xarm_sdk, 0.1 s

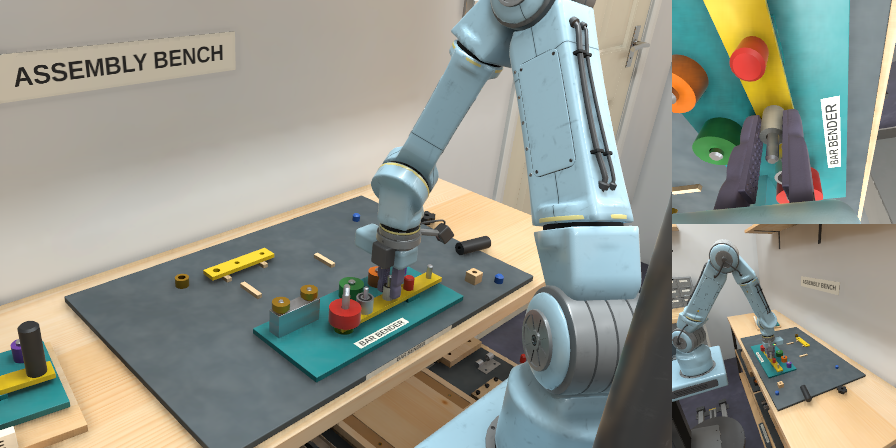R 414 -90 61, 0 0 -100, -100 1 0, 16. Base. Camera -161 614 622, 64 -63 -44, -68 -73 5
arm.set_servo_cartesian([413.7, -90.1, 60.6, -180.0, 0.0, -90.8])
arm.set_gripper_position(189)
base.move(0.0, 0.0, 0.0)

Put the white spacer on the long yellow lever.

arm.set_servo_cartesian([413.7, -90.3, 59.7, -180.0, -0.1, -90.8])
arm.set_gripper_position(310)
base.move(0.0, 0.2, 0.0)
